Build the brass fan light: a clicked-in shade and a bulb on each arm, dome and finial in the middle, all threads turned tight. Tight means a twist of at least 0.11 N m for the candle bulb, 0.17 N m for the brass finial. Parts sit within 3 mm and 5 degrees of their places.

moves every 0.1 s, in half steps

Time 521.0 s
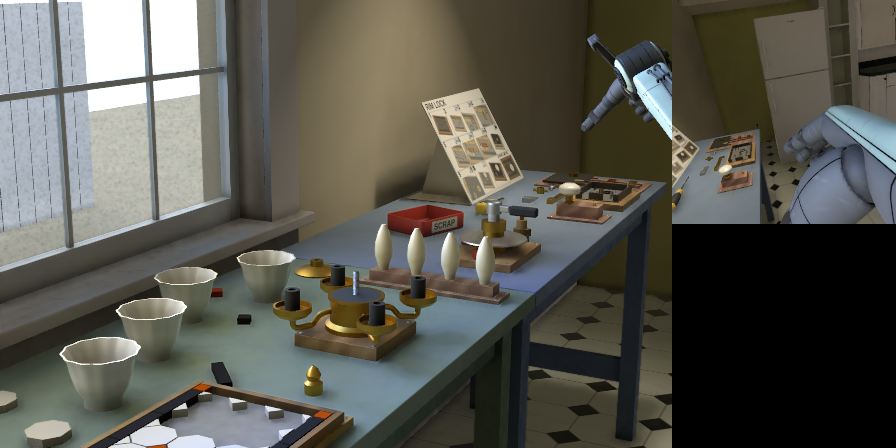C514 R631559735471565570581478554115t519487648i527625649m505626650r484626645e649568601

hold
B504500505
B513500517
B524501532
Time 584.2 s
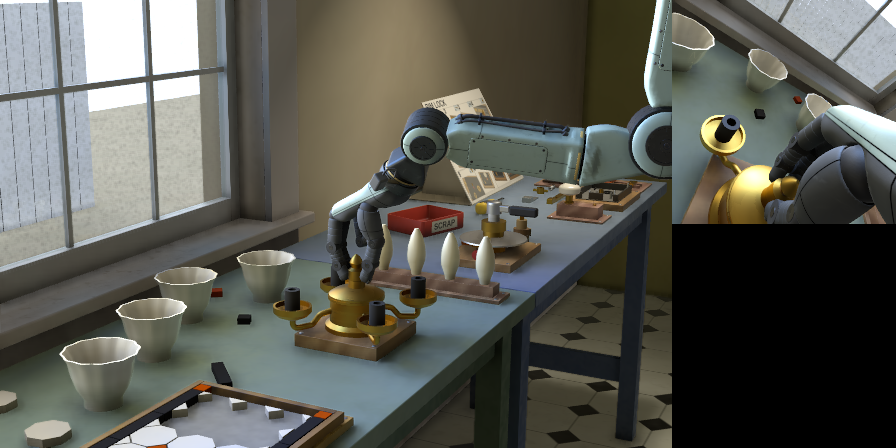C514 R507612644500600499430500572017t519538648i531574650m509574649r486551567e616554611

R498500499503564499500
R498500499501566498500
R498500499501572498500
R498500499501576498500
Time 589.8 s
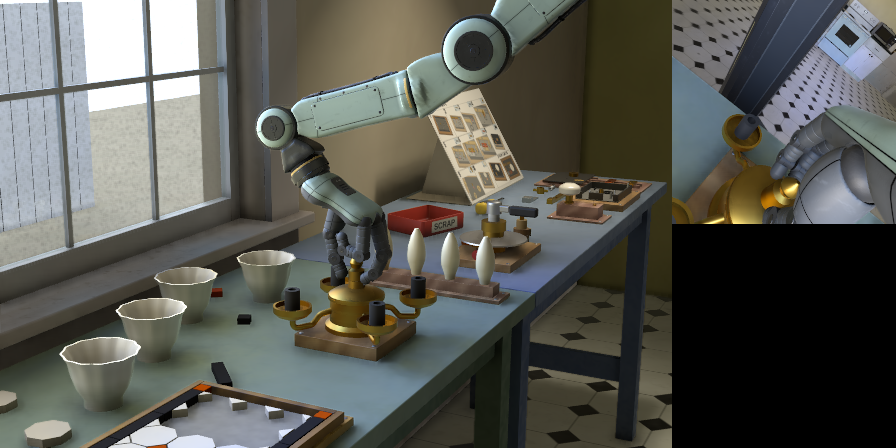C514 R506612645500600499590500456029t519532648i531580650m508580650r487549580e552522631

Rt501502500i500496499m500497500
R500500500502502501500t501505500i500494499m500495500
Rt500508500i500495500m500495500
R502500501500502500500t500503500i500496500m500495500
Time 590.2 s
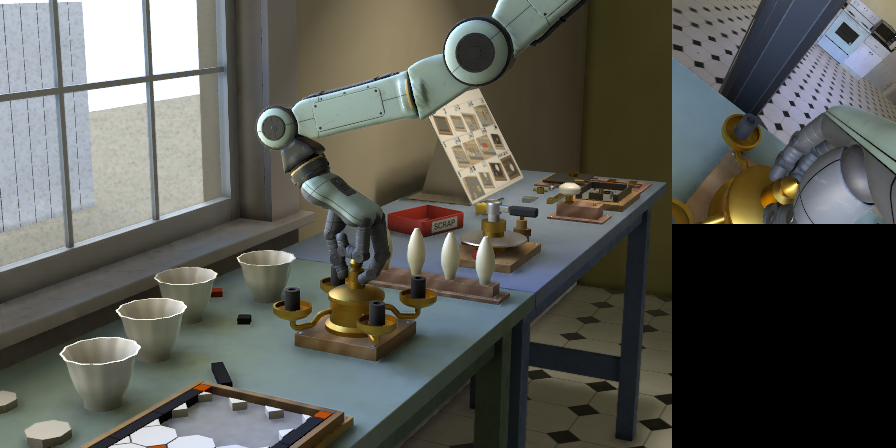C514 R506612645500600500589500455021t519536648i531575650m508576650r487549580e553523631

R499498502500506500500t500502499i499499499m500498499
R500500500500512500500t502521493i498490497m499489495r500500498
R500500500500528500500t505538484i497482493m499481491r500500496
R500500500500558500500t506545478i497478491m498477488
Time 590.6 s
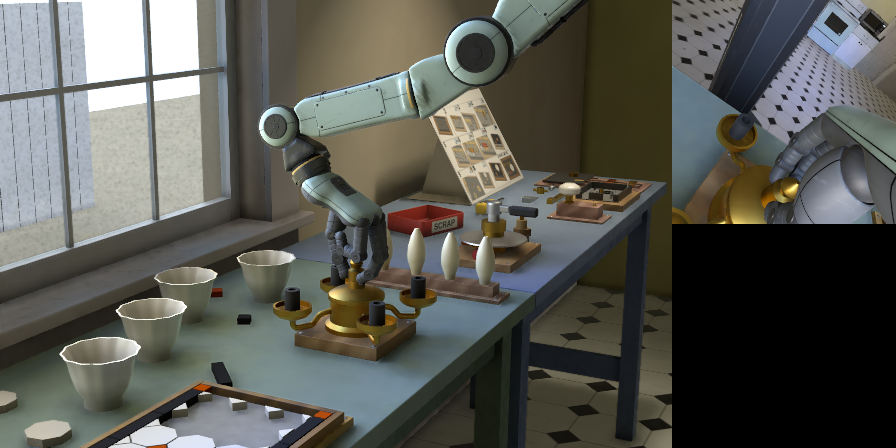C514 R506612645500600500584500445016t519538648i531573649m508574650r487549578e554523632

R500500500500582500500t505540482i497481493m498480490r500500496
R502500501499592502500t506543479i496478491m500479489r500500497
R503498499499592502500m502481491r500500497
R504500501499592502500t507541480m500481491r500501497
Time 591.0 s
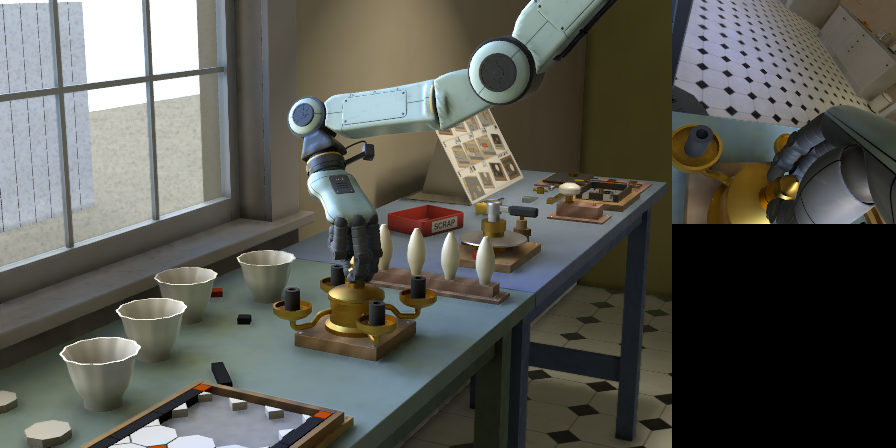C514 R506612645500600500533500405013t518540647i534572649m509572649r487549573e566532637

R504500501500592500500t506537483i494481492m498482491r500501497
R506500499500592500500t506533486i494483494m499484493r500501497
R504500498501594503500t506530488i495485494m500486493r500501497
R504500498501592503500t506529489m499487494
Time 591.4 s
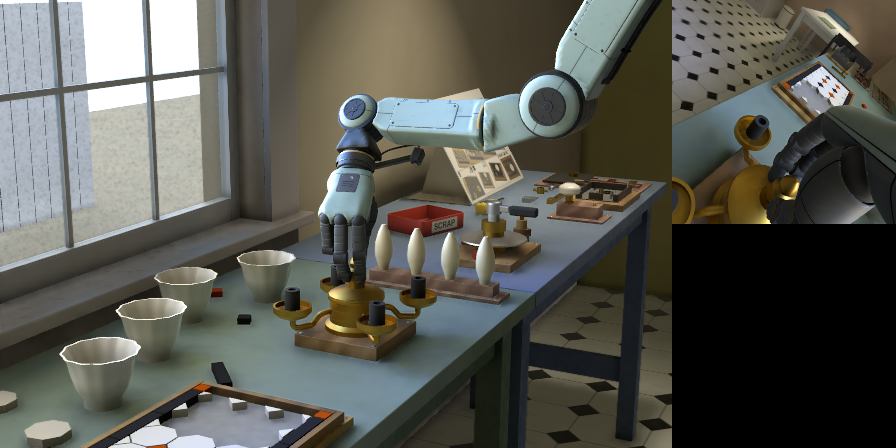C514 R507612645500600500463500407014t518540648i532573650m508572649r486550569e586544632

R502500497502588501500t506527489i496485494r500501498
R502500497502584501500t506527490m500488495r500501499
R502500497501580503500t506529489m500487494
R501500496502574501500t506531487i496483493m500486493
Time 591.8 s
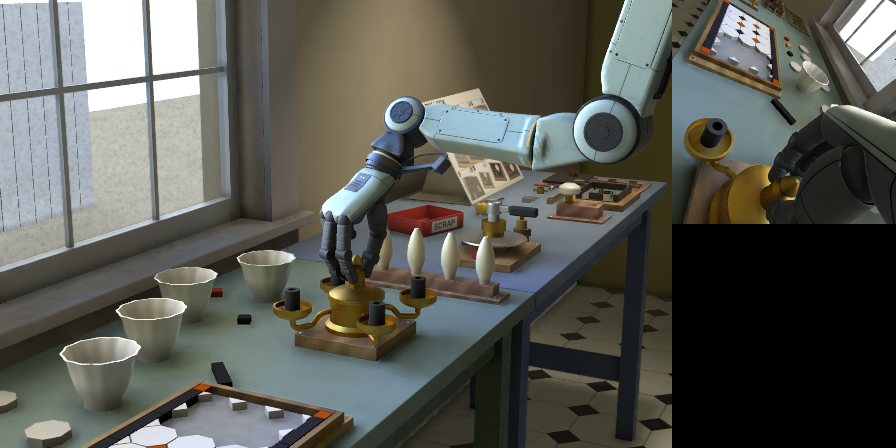C514 R507612645500600500415500448014t519539648i532573649m507572649r486551567e604551621

R501500496502568501500
R499500497502564501500t506532487
R499500497502560501500t507534485i496482493m500485493
R499500497502556501500
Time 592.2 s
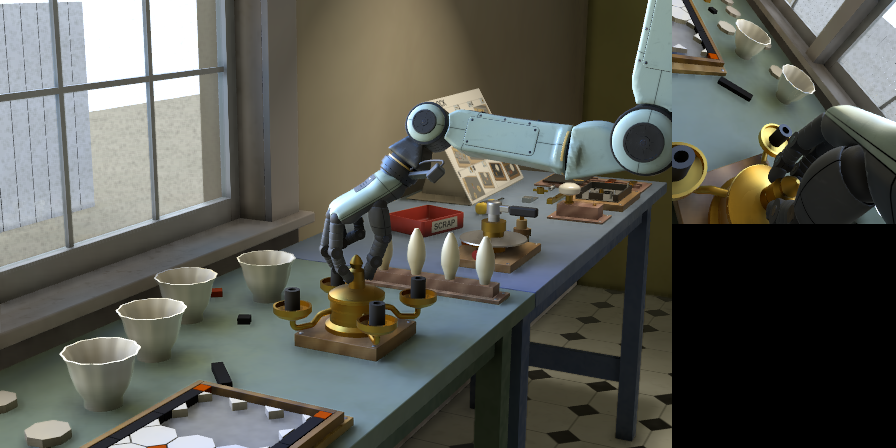C514 R507612645500600500400500494014t518539648i532573649m507572649r486551567e614553614

R499500497502552501500
R498500499502552501500
R498498499503552499500
R498498499501550498500
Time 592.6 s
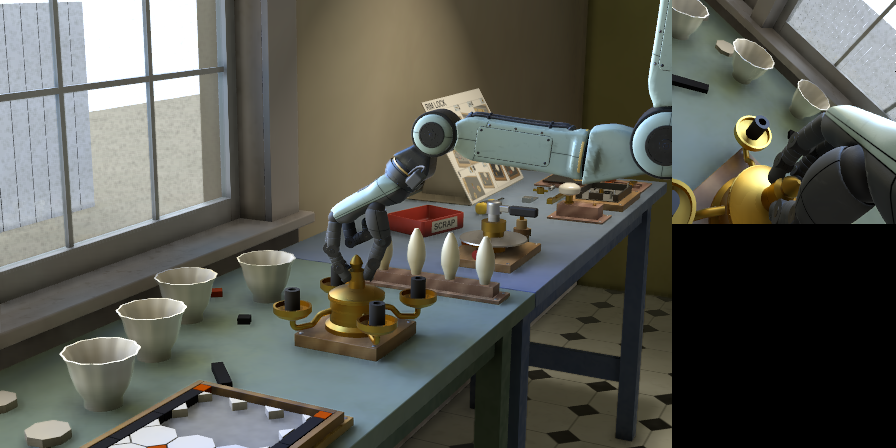C514 R507612644500600500406500533013t515540647i532572649m507573649r486551567e619554611

R497500501500550500500t512532486
R499498502500552500500
R499498502500554500500
R499500502500558500500t514531487i496485494
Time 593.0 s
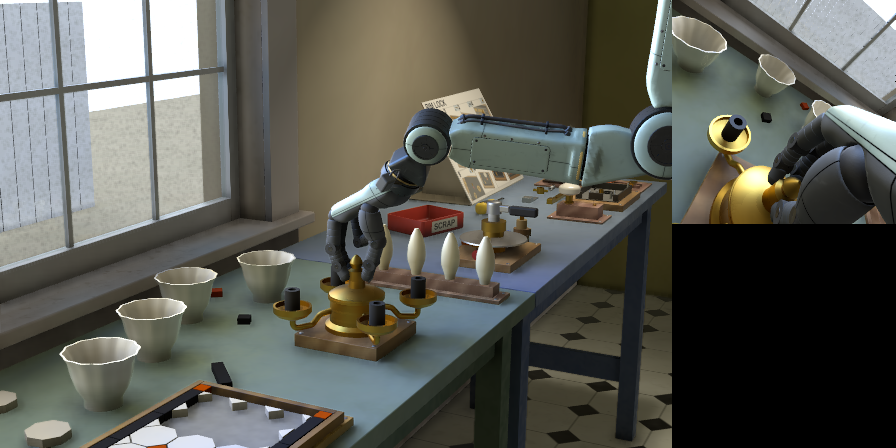C514 R507612644500600500425500566013t513540647i532571649m507574649r486551567e617554611

R501500503500560500500
R501500503501564498500
R501500503499568497500t514531488m500484493
R502500501498556499500
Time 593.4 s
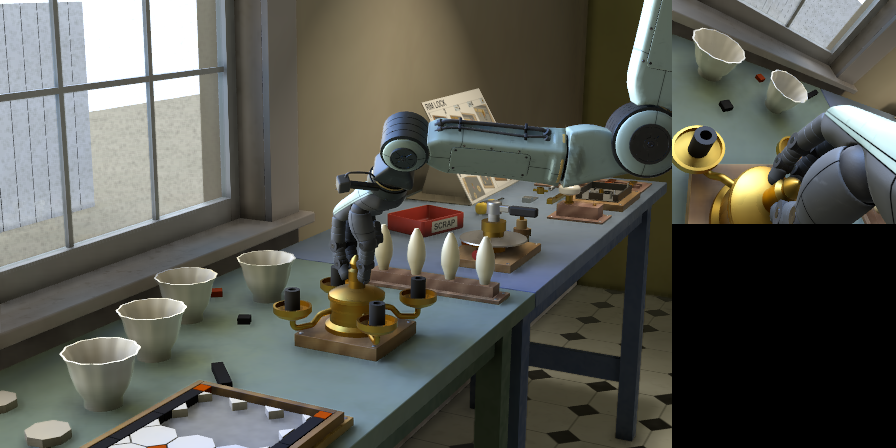C514 R506612644499600500463499593014t514540647i532571649m507574650r486551567e608553611

R502498501500530500500t516531488
hold
hold
R503500502499524497500t517530488i496487494
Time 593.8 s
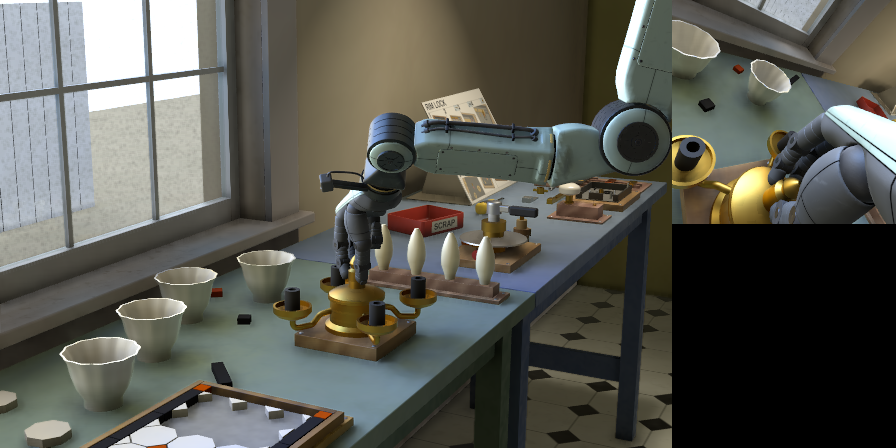C514 R506612644499600501474499597014t514539647i531570649m507574650r486551567e605552611

R503500502498548499500
R503500502498556499500i496487495
R503500502498556499500t518531487i496486494
R498500499500556500500t518534485i497482493m499484492
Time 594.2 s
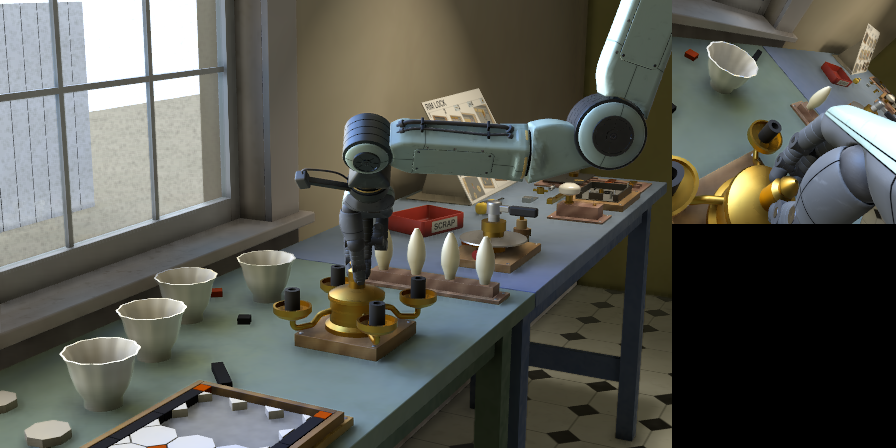C514 R507612644499600500511500599014t516539648i530574649m507570649r486551567e594550610

R493500500500552500500t517534486i497480492m500488494
R493500500498534499500m500489495
Rt512533486
hold
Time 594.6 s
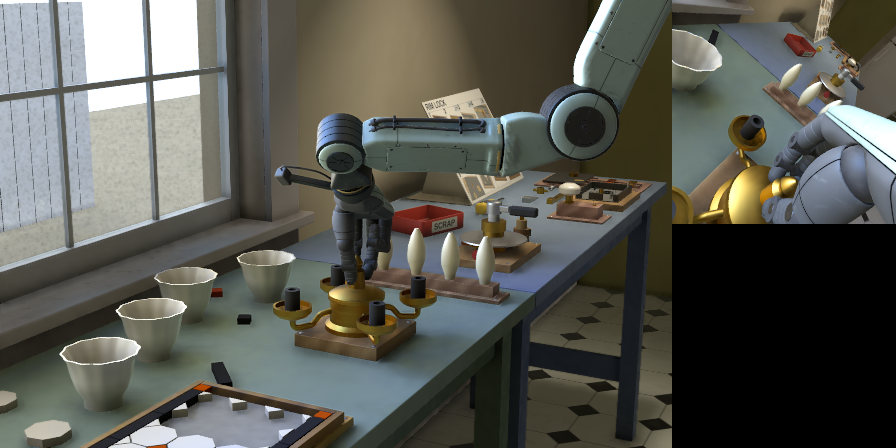C514 R507612644500600501535499594015t523539648i532574649m507572649r486551567e586547611

hold
Rt504517495i497490497m500493497
R497500501498498499500t499500500i500499500m500499500
Rt500499500i500501500m500501500
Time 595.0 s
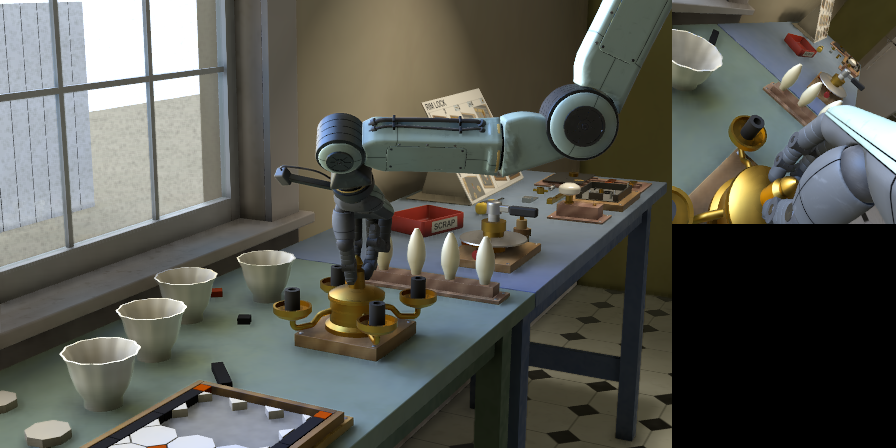C514 R507612644500600501535499594015t522538648i531574650m507572649r486551567e586547611

R499500502499496502500
Rt501500500i500501500m500501500
R500496500500496500500i500501500m500501500
R498478499500488500500t501496500i500505500m500505500r500500501
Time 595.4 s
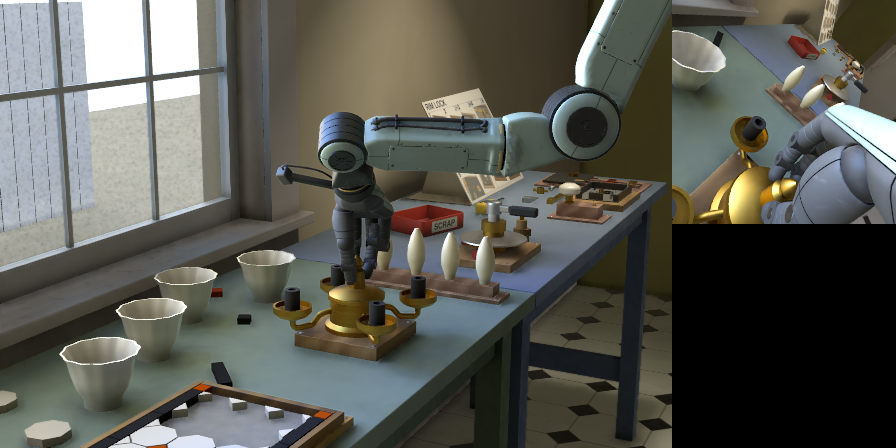C514 R507611644500600501532500595020t522535649i532576650m507574650r486551567e587547611

R500458500500482500500t499492500i500509500m501510500r500498506
R501452498500480500500t498489499i499511500m501514499r500499506
R503458499500480500500t498489500i499511500m501512500r500499507
R500474500t498490500i499511500m501510500r500499506
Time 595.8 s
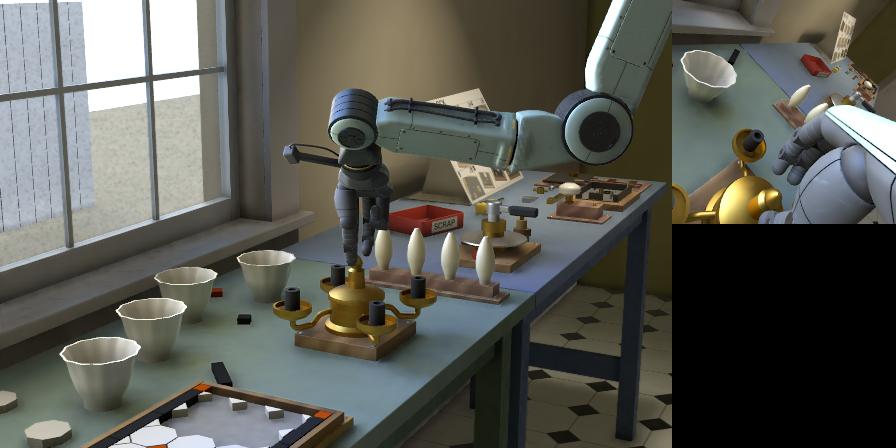C514 R507602644499600501518500598045t521525648i531588650m508589649r486550574e592549610

R500492500t499490500i500511500m500509500r500499505
Rt499490500i500511500m500510500r500499503
Rt500489500i500511500m500510500
Rt500489500i500511500m500510500
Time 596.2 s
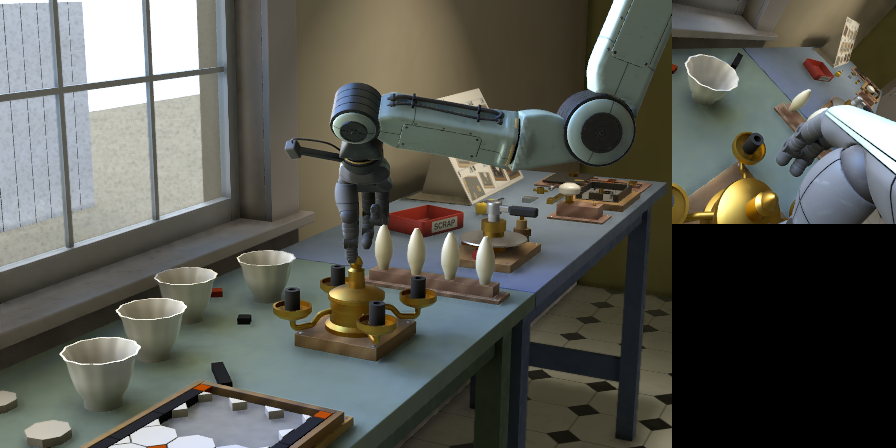C514 R506601644500600501517500599071t519512649i531602650m508601649r487548579e592549610

Rt500489500i500511500m500511500
Rt500489500i500510500m500511500
R497496498500498500500t500489500i500510500m500511500
R486476488499492504500t500490500i500506501m500510500
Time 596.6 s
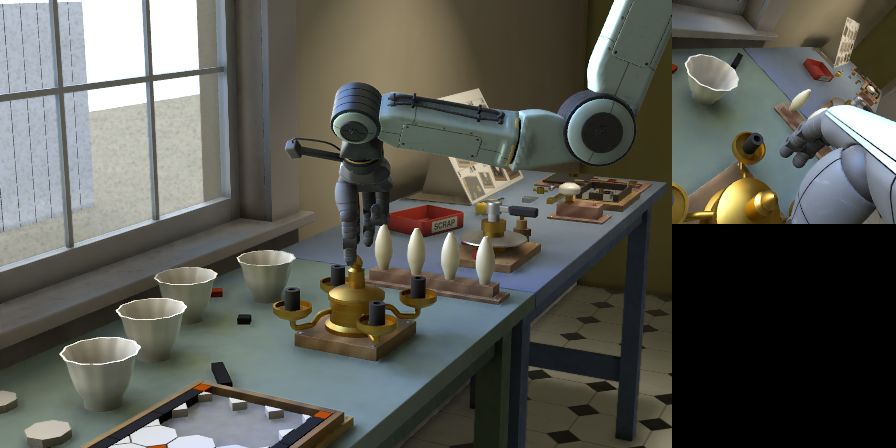C514 R506601644500600501516500599100t519497649i531617650m508615649r487548579e592549610

R471454476501488510500t500490499i500508499m500510500
R452450461501484513500
R435456450502480516500i500504499m500504500
R427462444501480517500
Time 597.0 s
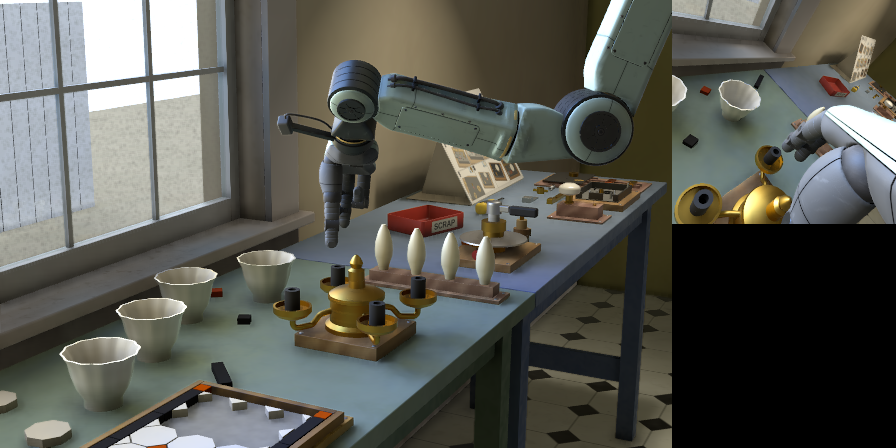C514 R496591636490600501504500600115t519487648i531625649m508625650r487548579e589548608

R424466445499480516500
R424470445499480516500
R425470443498480518500
R425468443496480517500
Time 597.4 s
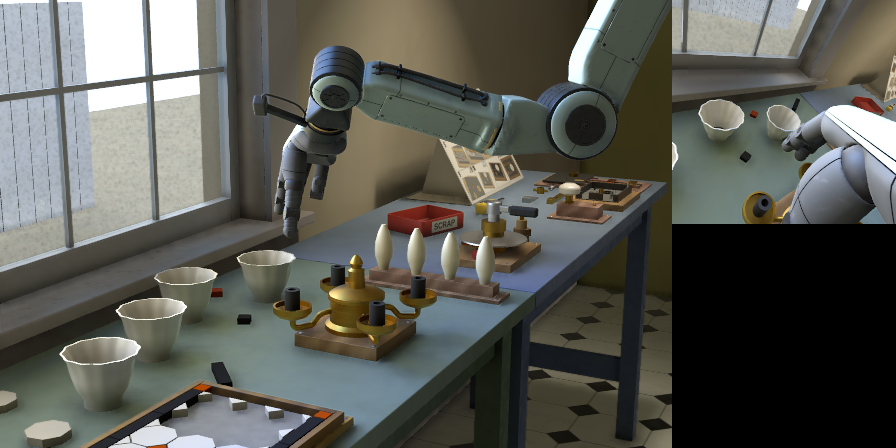C514 R478584624478598498489499599115t519487648i531625649m508626650r487548579e582545605

R425470443496480517500
R424470445496478517500
R426470446496478517500
R424468445495480518500
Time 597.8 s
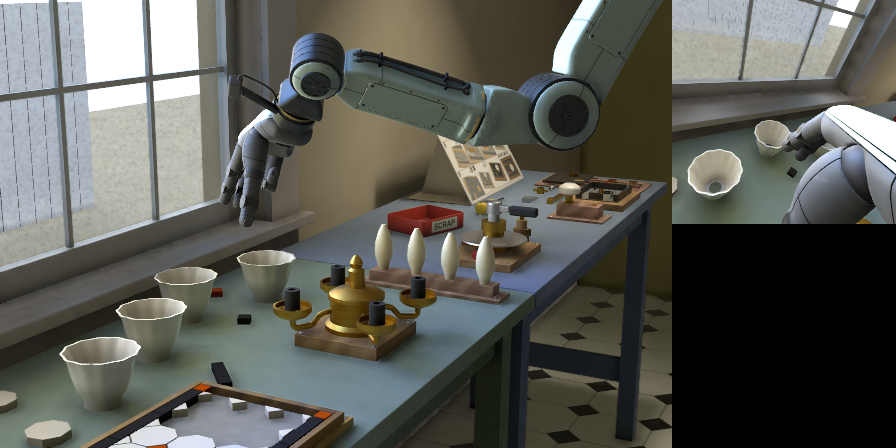C514 R461577611468594492473500596115t519487648i531625649m508626650r487548579e575541601

R424468445493480517500
R424470445493480517500
R424472447493480517500
R423470446493480514500
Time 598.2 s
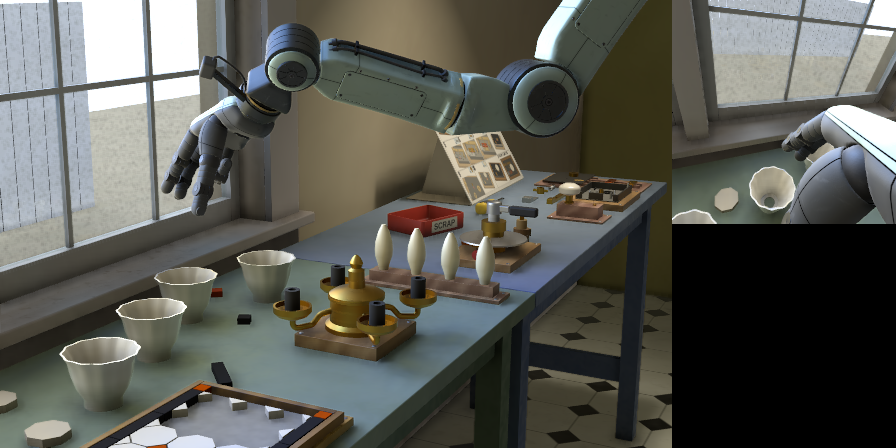C514 R444570599459589482459499591115t519487648i531625649m508626650r487548579e567536599

R423470446493480510500
R424470447496480507500
R429472451498482503500
R444480461499486502500
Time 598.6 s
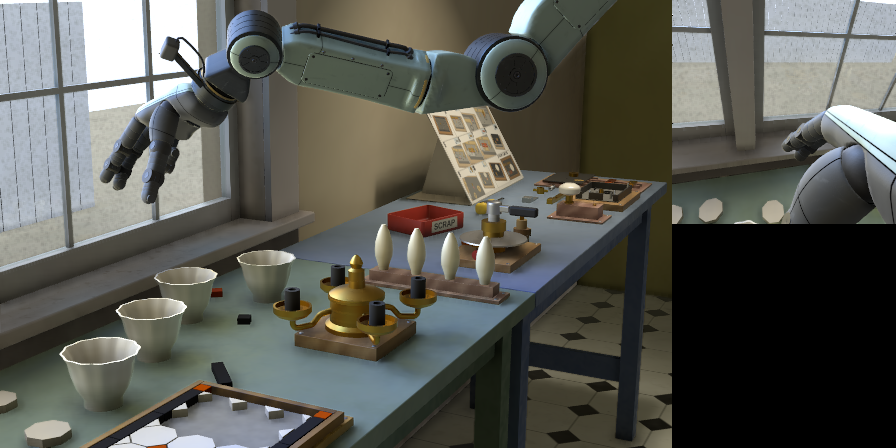C514 R427564587458587473446500584115t519487648i531625649m508626650r487548579e555526595

R461490472500490500500
R480498487500494500500
hold
hold
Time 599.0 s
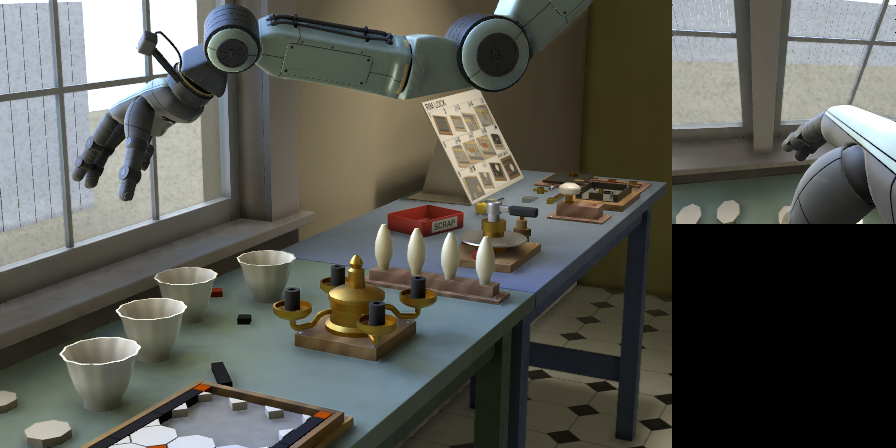C514 R422562583460587471442500581115t519487648i531625649m508626650r487548579e550521594

hold
hold
R500506500
R500516500e502518501
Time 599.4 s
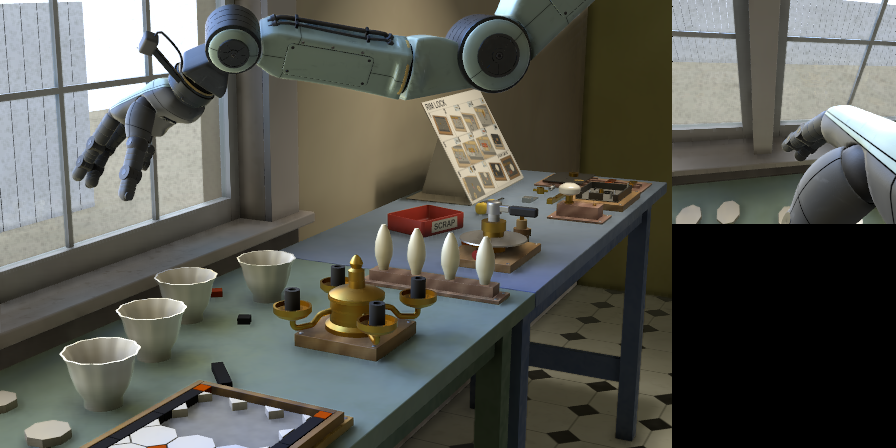C514 R422563583459587471442500581115t519487648i531625649m508626650r487548579e550521594

R502526501e502532501
R500536500e502540501
R498544499e500542500
R500554500e502546501
